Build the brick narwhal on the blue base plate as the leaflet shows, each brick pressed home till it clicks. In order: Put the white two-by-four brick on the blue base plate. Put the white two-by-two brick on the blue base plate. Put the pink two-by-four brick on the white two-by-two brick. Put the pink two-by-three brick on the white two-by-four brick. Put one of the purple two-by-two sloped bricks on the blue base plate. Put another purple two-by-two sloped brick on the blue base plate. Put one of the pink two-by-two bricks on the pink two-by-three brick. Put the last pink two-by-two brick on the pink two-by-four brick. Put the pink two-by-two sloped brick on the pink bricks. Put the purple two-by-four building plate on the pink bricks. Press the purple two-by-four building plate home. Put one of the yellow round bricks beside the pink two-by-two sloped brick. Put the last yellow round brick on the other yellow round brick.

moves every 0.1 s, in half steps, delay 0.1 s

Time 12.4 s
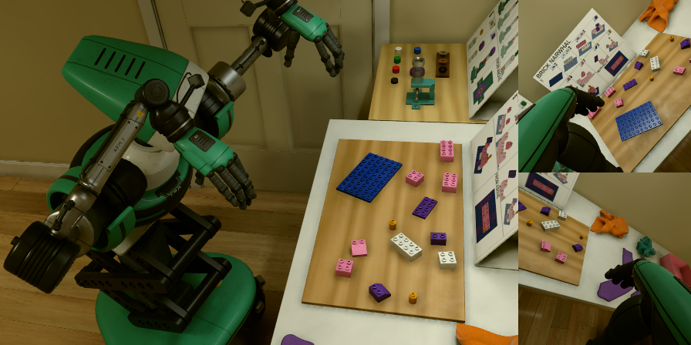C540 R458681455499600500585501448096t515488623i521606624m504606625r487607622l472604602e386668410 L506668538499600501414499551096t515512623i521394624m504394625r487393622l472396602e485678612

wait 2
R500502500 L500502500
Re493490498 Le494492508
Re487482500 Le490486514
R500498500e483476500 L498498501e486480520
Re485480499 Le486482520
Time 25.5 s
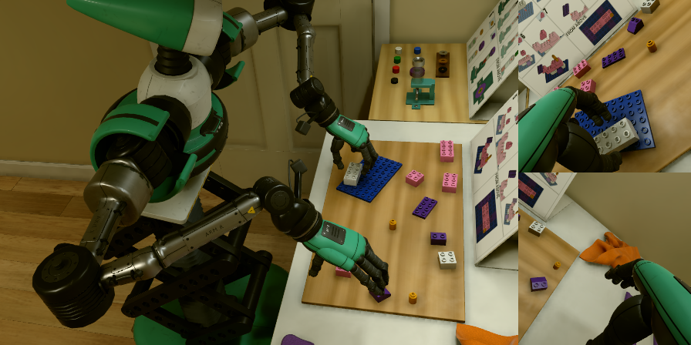C540 R510702413500600500597500476096t515488623i521606624m504606625r487607622l472604602e408662387 L525734524500600500407500536044t515483624i524424625m506424626r490459566l478461560e500668617

L500510500t500495500
Lt500496500i500505500m500506500
Lt500497500i500505500m500506500
Lt500497500i500505500m500506500
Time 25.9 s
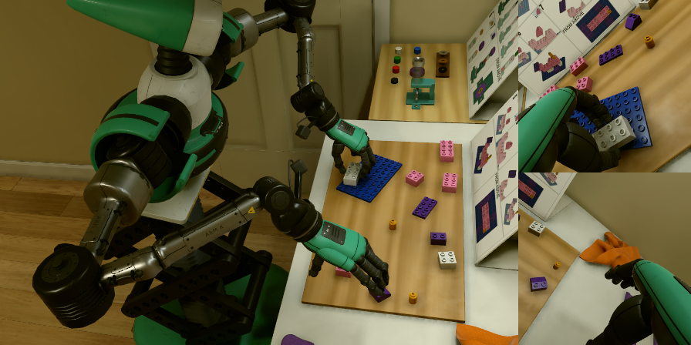C540 R510702413500600500597500476096t515488623i521606624m504606625r487607622l472604602e408662387 L525736524500600500407500535033t515478624i524429625m506430626r490459566l478461560e500669617

Lt500501500i500505500m500501499
L500496500500502500500t499500500i500501500m500502499
L503478497500506500500t501487497i499505498m500507497r500500498l501499499
L509460490500514500500t503473492i498510496m499513495r500500497l501500497
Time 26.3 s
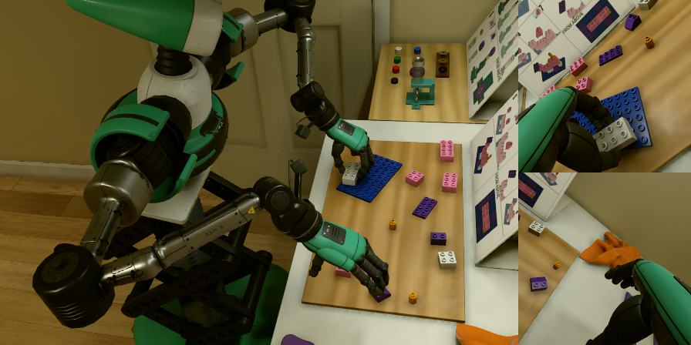C540 R510702413500600500597500476096t515488623i521606624m504606625r487607622l472604602e408662387 L525736524500600500407500536029t515479624i524434625m506434625r490459566l478461560e500669617

L521464476501536502500t504465487i498515495m499516493l501500497
L532484465501556502500t503467488m499516493r500500497l501500497e504480494
L528510471498544501500r500500497l501500497
L514526487497520499500m499517493
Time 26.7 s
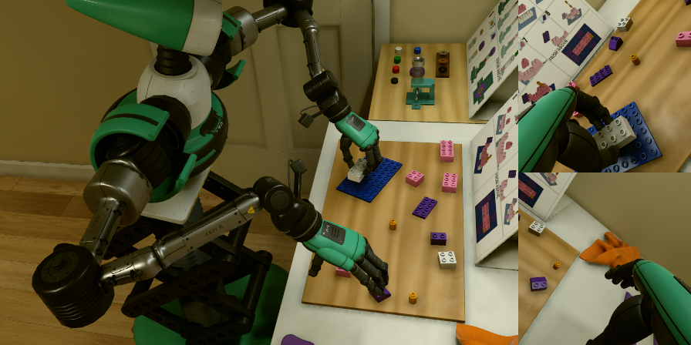C540 R510702413500600500597500476096t515488623i521606624m504606625r487607622l472604602e408662387 L530730518499600500420499561025t515475624i524434625m506435625r491460562l479461556e500666617

L501522497r499500497l500500498
L500508500500502500500
Lr500499497l500499498
hold
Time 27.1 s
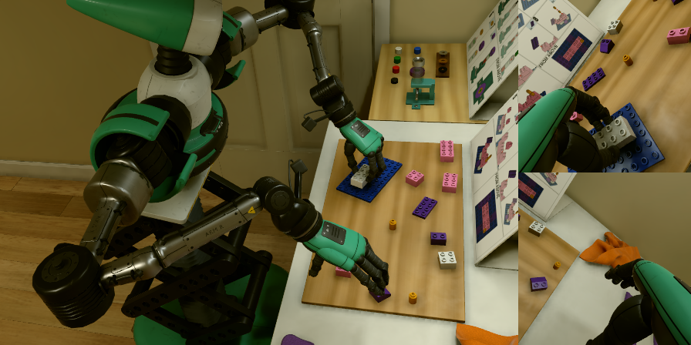C540 R510702413500600500597500476096t515488623i521606624m504606625r487607622l472604602e408662387 L531734518499600500423499564025t515475624i523434625m505435625r490460560l479461554e501666617

hold
L498508501499502498500r499499498l500499499
L499514503
L499514503
L500508500r500499499l500499499
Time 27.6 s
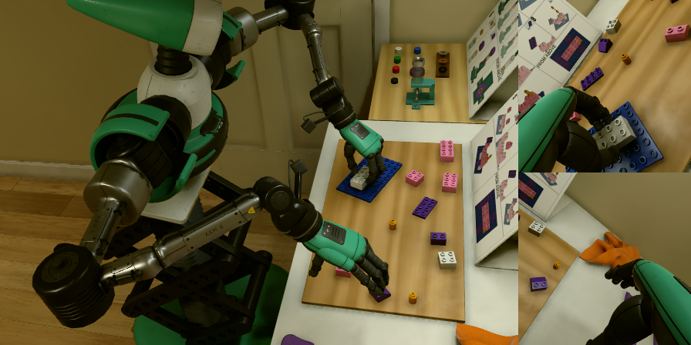C540 R510702413500600500597500476096t515488623i521606624m504606625r487607622l472604602e408662387 L531736518500600500424500565025t515475624i523434625m505435625r490458557l479459552e501667617

hold
hold
hold
L500512500
L500522500
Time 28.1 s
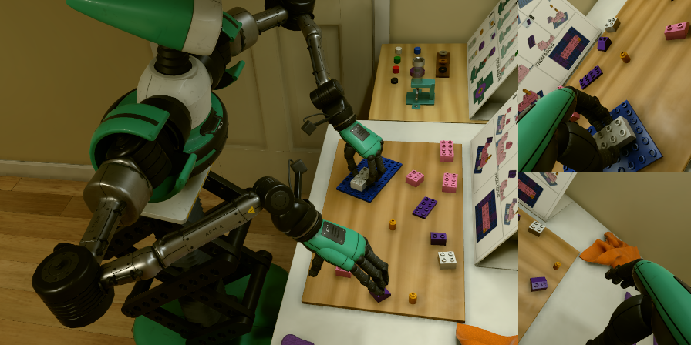C540 R510702413500600500597500476096t515488623i521606624m504606625r487607622l472604602e408662387 L531737518500600500424500565025t515475624i523434625m505435625r490458556l478458551e501668617

L498528501
L500532500
L500528500
L499526503
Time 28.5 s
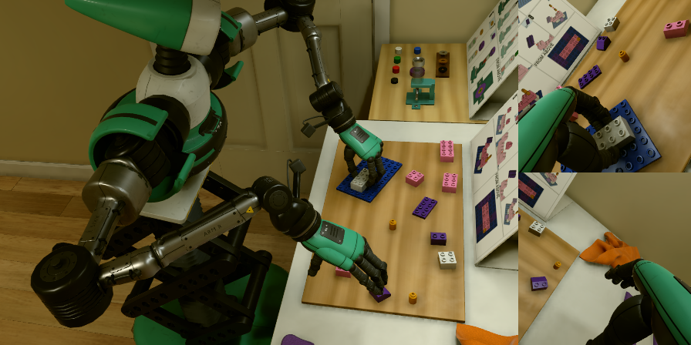C540 R510702413500600500597500476096t515488623i521606624m504606625r487607622l472604602e408662388 L531738518501600499424501565025t515476624i523435624m505436624r490458556l478458551e501669616

hold
hold
L499514503t502482496i499507498m500507498
L499502503t501500500i500501500m500501500
L499502503t500501500i500499500m500499500
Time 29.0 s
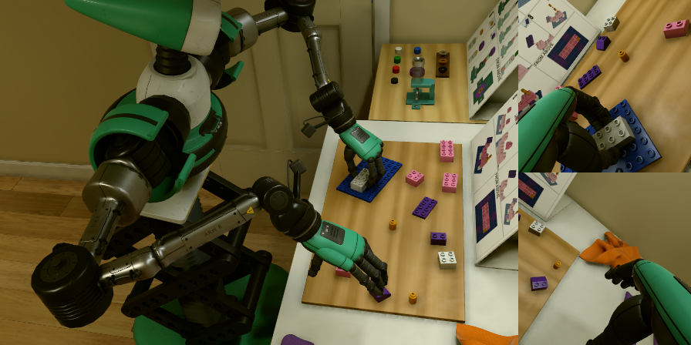C540 R510702413500600500597500476096t515488623i521606624m504606625r487607622l472604602e408662387 L531738518500600499424501565026t515477624i523435624m505436624r490458556l478458551e501669616

L499500503t500501500i500499500m500499500
L498494501t500501500i500498500m500498500
L500484500t500502500i500498500m500498500
L505466490500498500500t500505500i500493500m500492500r500500503l500501503
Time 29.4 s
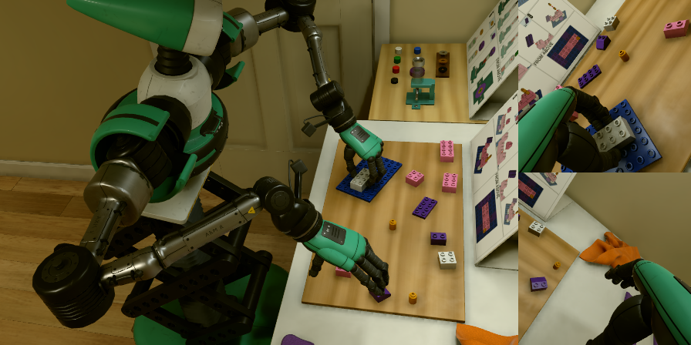C540 R510702413500600500597500476096t515488623i521606624m504606625r487607622l472604602e408662387 L531738518500600500424500565030t515479624i523433625m505434624r490458556l478458551e501669617

L512452475500494500500t500502500i500496500m501495500e521478476
L528458441500484500500t500503500i500494500m501493500r500501503l501503504e549482439
L545474410500476500500t500501500m501496501r500502506l501501504e568492402
L557486389501470502500i500497501l500500503e571502376
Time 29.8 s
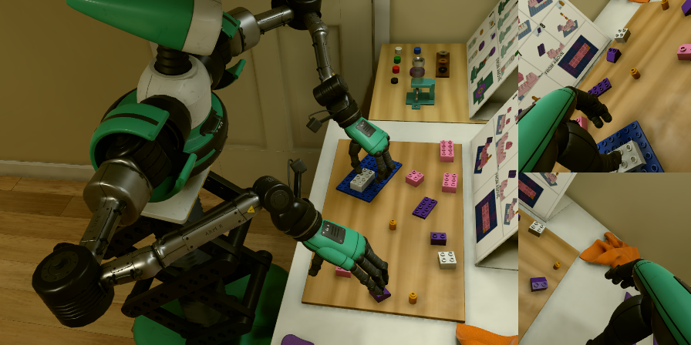C540 R510702413500600500597500476096t515488623i521606624m504606625r487607622l472604602e408662387 L535729509500600500419500559041t515483624i523426625m506426624r490458560l479461555e506665611

L561490382500466500500r500500503l500500503e560504363
L561494382499466498500i500499500r500500502l500501502e544506360
L559498382499466498500r500500502l501501502e529508357
L561500382499466498500e514512351
